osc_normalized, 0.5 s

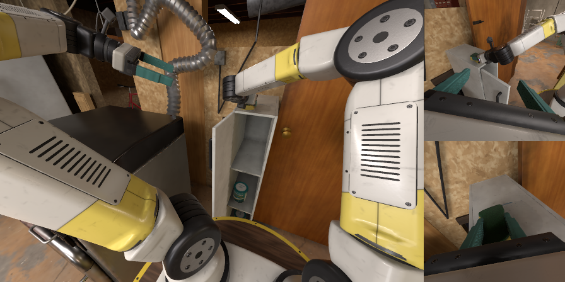R 698 138 1224, 90 -13 -41, -14 -99 0, 46. L 365 363 1380, 58 -72 -38, -82 -53 -23, 110. Camera -54 37 1426, 80 33 -51, 38 -92 0

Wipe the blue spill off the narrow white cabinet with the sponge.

[0.190, 0.003, 0.005, 0.000, 0.000, 0.000, 0.19, 0.000, 0.000, 0.000, 0.000, 0.000, 0.000, -1.00]
